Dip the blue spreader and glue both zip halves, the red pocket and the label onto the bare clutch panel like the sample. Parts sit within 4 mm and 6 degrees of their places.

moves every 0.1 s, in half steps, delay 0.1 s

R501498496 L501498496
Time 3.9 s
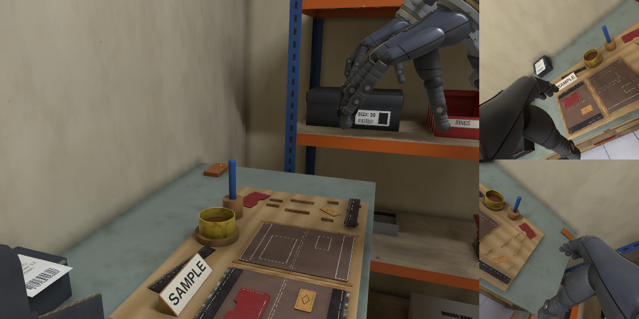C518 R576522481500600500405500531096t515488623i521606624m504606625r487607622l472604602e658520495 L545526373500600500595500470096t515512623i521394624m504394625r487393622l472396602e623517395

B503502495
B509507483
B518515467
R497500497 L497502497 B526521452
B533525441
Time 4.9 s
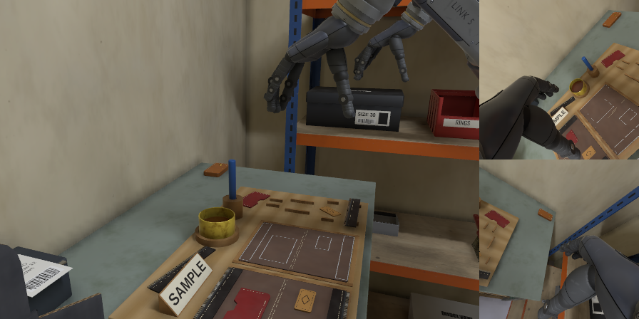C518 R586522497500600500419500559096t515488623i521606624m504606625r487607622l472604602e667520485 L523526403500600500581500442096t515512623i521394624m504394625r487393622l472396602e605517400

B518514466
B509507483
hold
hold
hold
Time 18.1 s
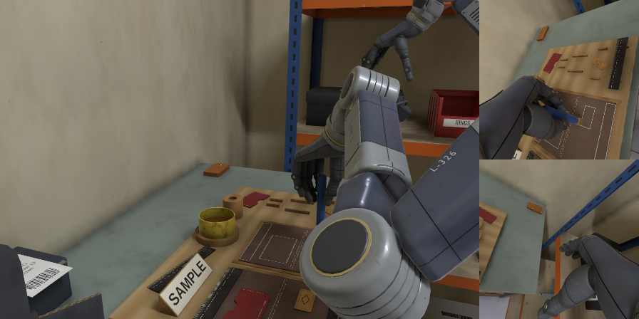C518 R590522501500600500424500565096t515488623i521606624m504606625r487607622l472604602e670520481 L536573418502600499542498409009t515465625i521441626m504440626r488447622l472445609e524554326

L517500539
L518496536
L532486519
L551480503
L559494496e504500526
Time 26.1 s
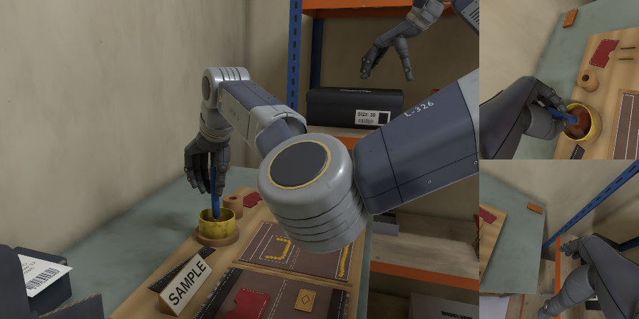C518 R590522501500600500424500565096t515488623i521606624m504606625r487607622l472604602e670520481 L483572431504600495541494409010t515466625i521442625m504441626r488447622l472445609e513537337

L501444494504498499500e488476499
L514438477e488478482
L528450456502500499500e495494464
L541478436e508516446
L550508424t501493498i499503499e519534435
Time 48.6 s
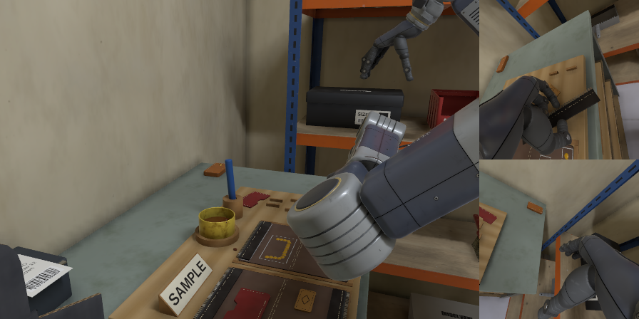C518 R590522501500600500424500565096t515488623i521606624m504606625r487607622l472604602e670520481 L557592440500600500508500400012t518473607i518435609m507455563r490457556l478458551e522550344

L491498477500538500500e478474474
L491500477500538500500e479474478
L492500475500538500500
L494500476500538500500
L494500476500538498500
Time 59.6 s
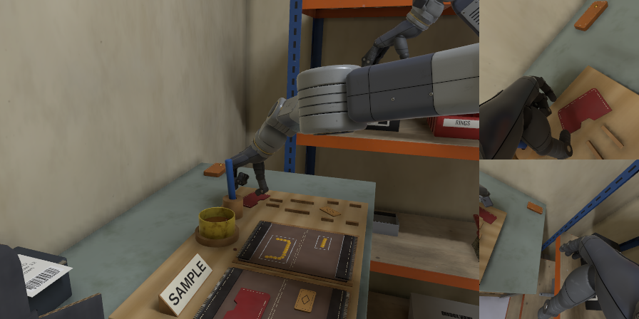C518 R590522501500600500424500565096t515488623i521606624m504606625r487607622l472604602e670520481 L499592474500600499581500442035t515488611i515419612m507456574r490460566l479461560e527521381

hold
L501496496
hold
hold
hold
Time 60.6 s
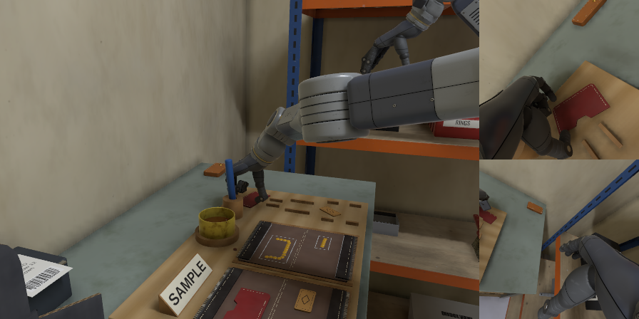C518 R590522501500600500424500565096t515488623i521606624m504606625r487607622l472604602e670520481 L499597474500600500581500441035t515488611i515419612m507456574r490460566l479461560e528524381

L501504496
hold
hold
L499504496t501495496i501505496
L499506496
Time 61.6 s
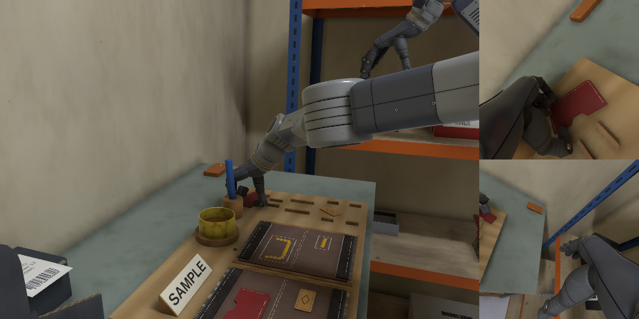C518 R590522501500600500424500565096t515488623i521606624m504606625r487607622l472604602e670520481 L499601474500600501581500441029t516483607i516422608m507456574r490460566l479461559e530526382

Lm500500497r500500497l501500498
Lt500496499
L501498496t500495499m500500498l500500498
L501488496t500494499i501506498m500500498r500499498
L501476496
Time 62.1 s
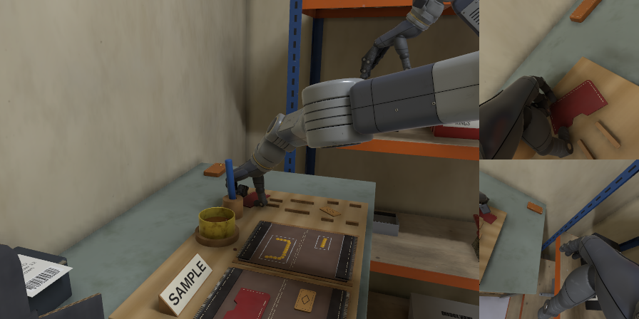C518 R590522501500600500424500565096t515488623i521606624m504606625r487607622l472604602e670520481 L499601474500600501581500441029t516483607i516422608m507456570r490460562l479461557e529526382

L500464498t500492498i501508498m500500498r500499498l500499499e492478500
L501462496
L501474496t500491497i501509497m500500498r500500498l501499498
hold
Lt500490497i501511496m500500498
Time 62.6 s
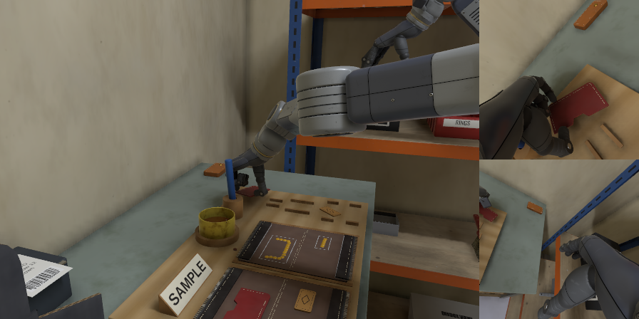C518 R590522501500600500424500565096t515488623i521606624m504606625r487607622l472604602e670520481 L499594474500600501581500441029t516483607i516422608m507456567r490458560l478459555e527522381

Li502512496r499499499l500500499
hold
Lt500489497i502514496m500500499r500499498l500499499
hold
L501500494t500488496i502515495m500499498r500499498l500499498
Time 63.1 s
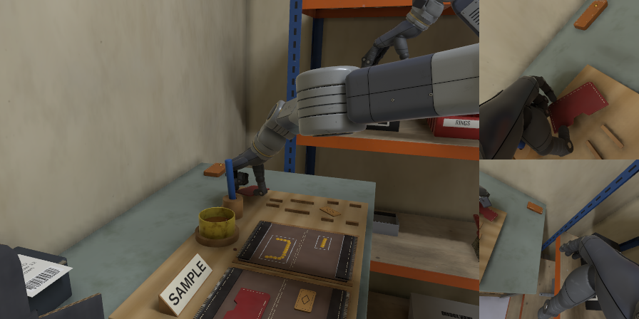C518 R590522501500600500424500565096t515488623i521606624m504606625r487607622l472604602e670520481 L499594474500600500581500441028t517482607i516422608m507456565r490458558l478459553e527522381

hold
hold
hold
L500464498
L501428496500502500500
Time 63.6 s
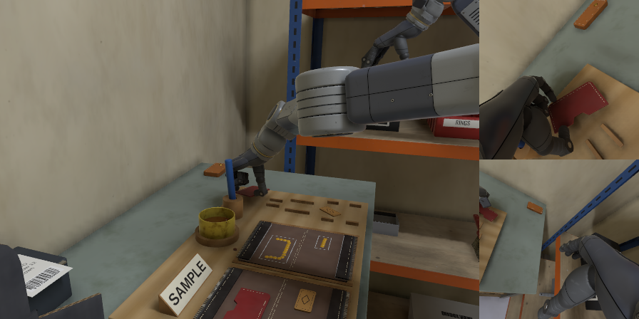C518 R590522501500600500424500565096t515488623i521606624m504606625r487607622l472604602e670520481 L499594473500600500581500441029t517482608i516422608m507455563r490457556l478458551e527522381

L502408490500512500500
L506412483500522500500e466458471
L507430479500530498500e466464462
L508454475500534498500
L508472475500536500500
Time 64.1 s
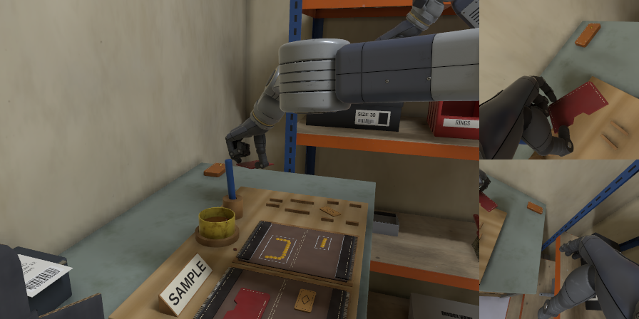C518 R590522501500600500424500565096t515488623i521606624m504606625r487607622l472604602e670520481 L500574471500600500572500430029t517482608i516422608m507455563r490457556l478458551e518512373

L508482475500538500500
L508488475500538500500
L508492475500538498500
L506496475500538498500
L506498475500538500500e490512473
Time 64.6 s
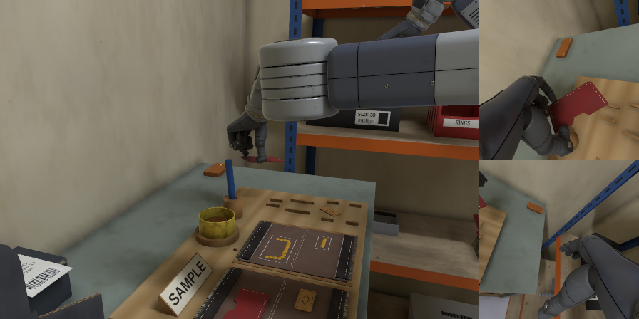C518 R590522501500600500424500565096t515488623i521606624m504606625r487607622l472604602e670520481 L502569466500600500546500411029t517482608i516422608m507455563r490457556l478458551e512513362

L509500473500538500500t498488496m500500499e492510475
L509500473500538500500
L508498475500538500500
L508498475500538500500
L508500475500536500500
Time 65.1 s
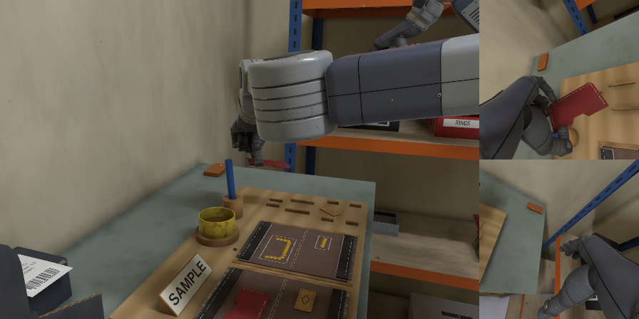C518 R590522501500600500424500565096t515488623i521606624m504606625r487607622l472604602e670520481 L504569459500600500508500400029t516482608i516422608m507455563r490457556l478458551e510516355

L508500475500536500500
L508498475500538500500
L508498475500538500500
L508498475500538500500e501504502
L508500475500538500500e502504507
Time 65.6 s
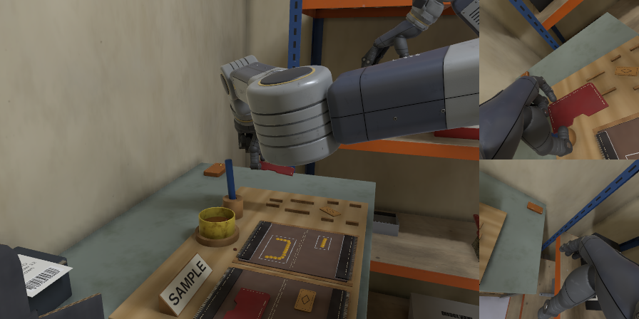C518 R590522501500600500424500565096t515488623i521606624m504606625r487607622l472604602e670520481 L506569453500600500474500404029t516482608i516422608m507455562r490457556l478458551e510521352

L508498475500538500500e504504509
L510498476500538500500e504500509
L508500475500538500500
L508500475500538500500
L508498475500538500500
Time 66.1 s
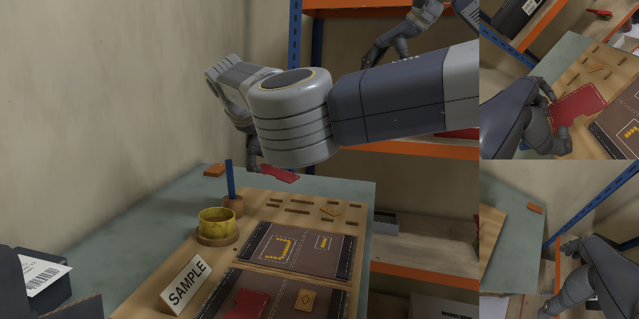C518 R590522501500600500424500565096t515488623i521606624m504606625r487607622l472604602e670520481 L509569447500600500441500419029t516482608i516422608m507455562r490457556l478458551e511521353

L509498473500538500500
L508498475500536500500
L508500475498536500500
L508498475498538500500
L508498475500538500500
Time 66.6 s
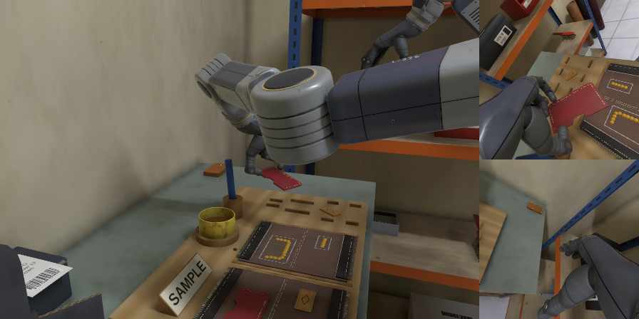C518 R590522501500600500424500565096t515488623i521606624m504606625r487607622l472604602e670520481 L511569440500600500417500445029t516482608i516422608m507455562r490457556l478458551e512521357

L508498475500536500500e505486520
L508498475500536500500
L509498473500538500500
L509500473500538500500
L510502476500538500500
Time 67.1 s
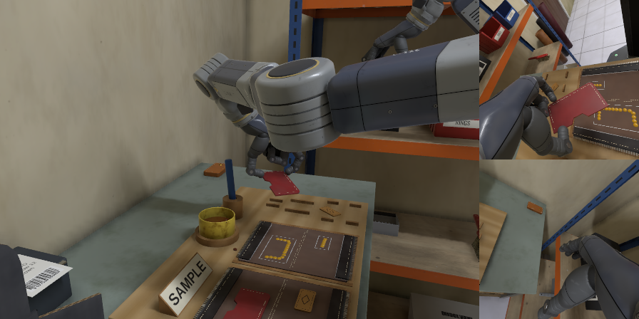C518 R590522501500600500424500565096t515488623i521606624m504606625r487607622l472604602e670520481 L513569434500600500403500477029t516482608i516422608m507455562r490457556l478458551e513519361

L508506475500536500500
L508510475500536500500
L509514473500538500500
L509524473500538500500e506498518
L508538475498536501500t501488496
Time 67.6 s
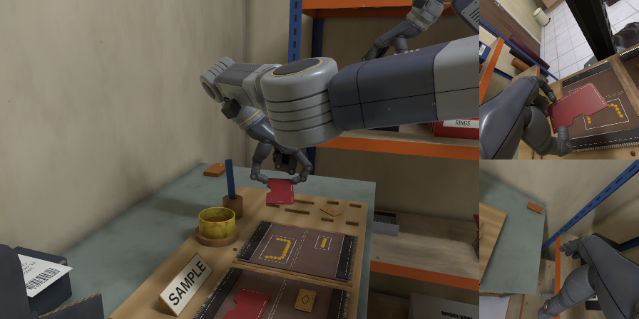C518 R590522501500600500424500565096t515488623i521606624m504606625r487607622l472604602e670520481 L515570429501600500400500509029t516482608i516422608m507455562r490457556l478458551e515519365

L507562479500530502500
L508584484500522500500
L505584489500512500500
L501568494500504500500
L501538496
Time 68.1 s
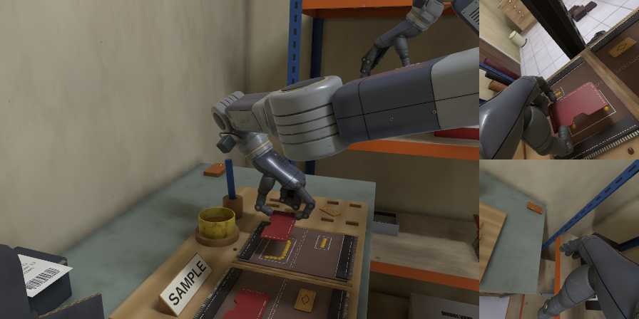C518 R590522501500600500424500565096t515488623i521606624m504606625r487607622l472604602e670520481 L517589424500600500407500537029t517482608i516422608m507455562r490457556l478458551e518525368

hold
hold
hold
L499506498
L499514498502498500500
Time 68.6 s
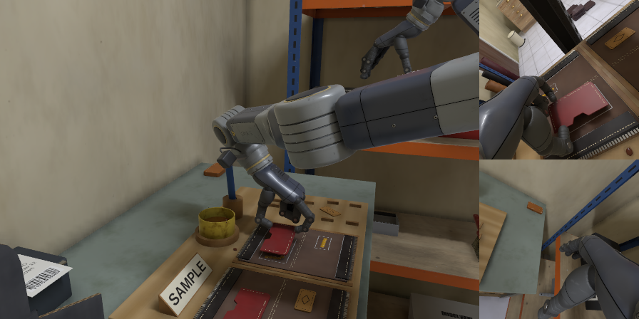C518 R590522501500600500424500565096t515488623i521606624m504606625r487607622l472604602e670520481 L517594424500600500407500537029t517482608i516422608m507455562r490457556l478458551e520527369

L501518496
L501516496
L501516496
L503514497
L503510497
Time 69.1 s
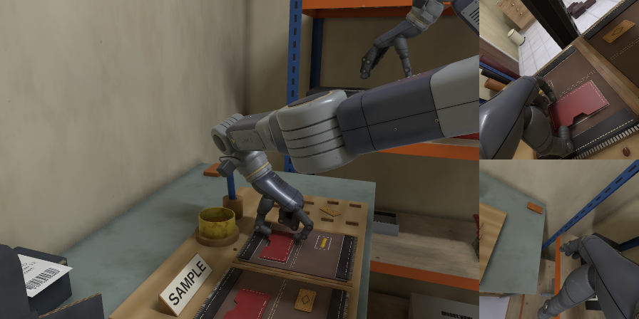C518 R590522501500600500424500565096t515488623i521606624m504606625r487607622l472604602e670520481 L516598424500600500407500536029t517482608i516422608m507455562r490457556l478458551e521529370

L500506498
hold
hold
L501500496
hold
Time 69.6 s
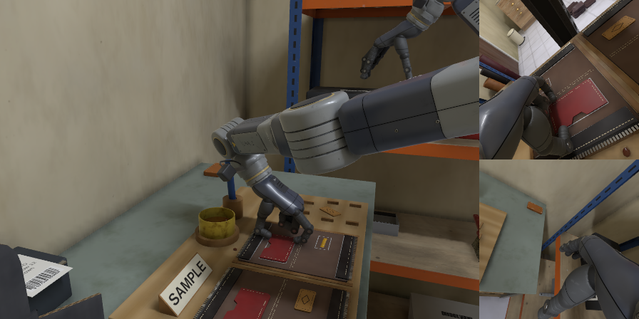C518 R590522501500600500424500565096t515488623i521606624m504606625r487607622l472604602e670520481 L516600424500600500407500536029t517482608i516422608m507455562r490457556l478458551e522530371

hold
Ri499500500m500493500r500499500
Ri497500500m500467494r500480501l501492504
Ri495500500m501444473r501448487l503463506
Ri495500500m502449457r502437457l507439486
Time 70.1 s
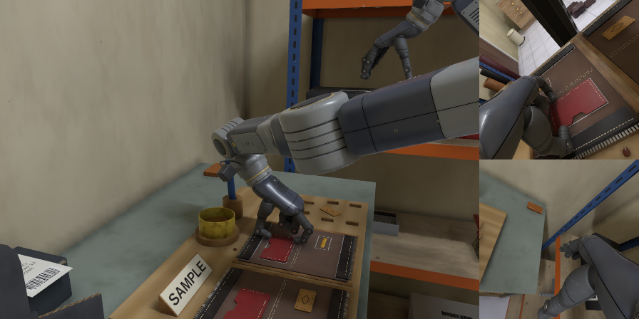C518 R590522501500600500424500565096t515488623i520606624m504595625r487602622l472603603e670520481 L516600424500600500407500536029t517482608i516422608m507455562r490457556l478458551e522530370

Rm501471460r502457447l506446461
Rr502485460l505472455
Rr501499486l501496473
Rm501500494r500500498l500500491
Rr500500498
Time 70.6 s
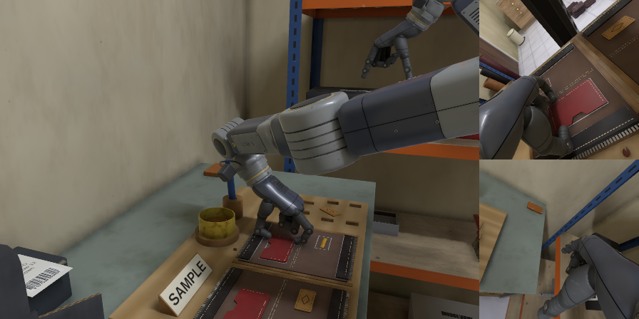C518 R590522501500600500424500565071t515488623i515605624m506543579r490540569l479538565e670520481 L516600424500600500407500536029t517482608i516422608m507455562r490457556l478458551e522530370

Rl500500498
hold
Rr500500498l500500498
Rl500500498
hold
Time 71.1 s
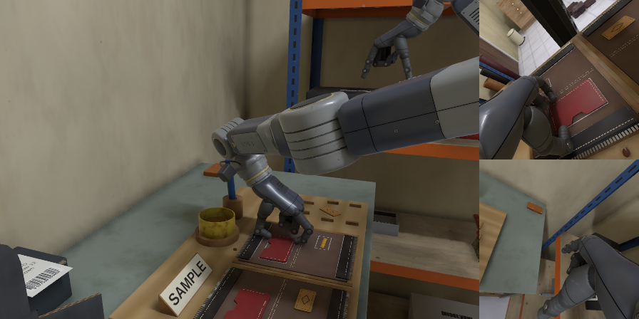C518 R590522501500600500424500565072t515488623i515605624m507544574r490540567l479539562e670520481 L516600424500600500407500536029t517482608i516422608m507455562r490457556l478458551e522530370

R492510490500494500500t500508502i500486502 Lt499494498i501508498
R481530477500484500500t500512501i500483498 Lt500501500i500501500
R470548465500474500500t500511501i500485496 Li500498502
R462558461500468500500t500510498i500488486 L501496496t500503502i500497505
R461564459500464500500t500509494i501488485 L496478491500498500500e490486491
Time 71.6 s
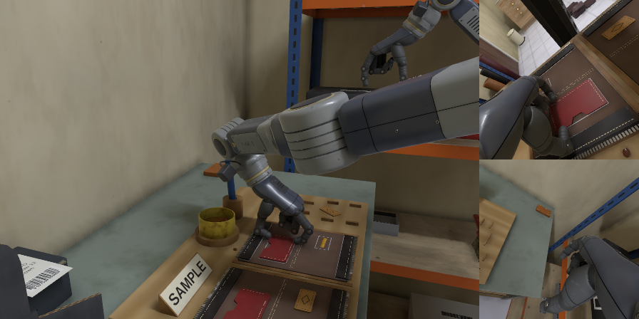C518 R587526498500600500419500559055t515497625i515590624m507544574r490540566l478539560e669525480 L516600424500600500407500536029t517483607i516422608m507455562r490457556l478458551e522530370

R460566457502464500500t500512486i501489488 L490450483500496500500i499498503e475476475
R460564457502466500500t500511484i501491495 L477430469500490500500t499502502i499500499m500501504r500501502l500501501
R461562457500466500500t501511488i501498499 L461424451500484500500m500501506r500502506l501502505
R461562457500464502500t500508496i500499500e485534488 L448426435500480500500t499501501r500501504l500501503
R460564457500464502500t500505499i501495498m500500499r500500499l501500498e485530488 L444434428500478500500m500500506r500503504l501502505
